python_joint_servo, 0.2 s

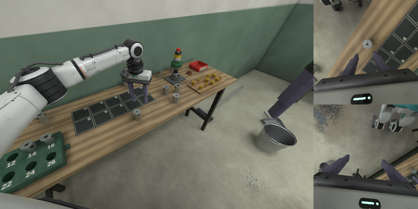R joints 135 58 -110 105 -63 102 -134, 399 -299 326, 0 0 -100, 0 100 0, 128. L joints 83 27 -79 65 81 -95 37, 585 202 124, 0 0 -100, 0 100 0, 58. Torso joints 366. Base. Camera 150 17 538, 70 15 -70, 21 -98 0
right.servo_j([2.354, 1.016, -1.922, 1.831, -1.102, 1.784, -2.347])
right.gripper.move(0.128)
left.servo_j([1.452, 0.469, -1.372, 1.126, 1.410, -1.658, 0.643])
left.gripper.move(0.058)
torso.move(0.366)
base.move(0.000, 0.000, 0.000)

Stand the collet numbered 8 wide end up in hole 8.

right.servo_j([2.355, 1.015, -1.921, 1.831, -1.101, 1.784, -2.346])
left.servo_j([1.431, 0.502, -1.371, 1.185, 1.406, -1.648, 0.667])
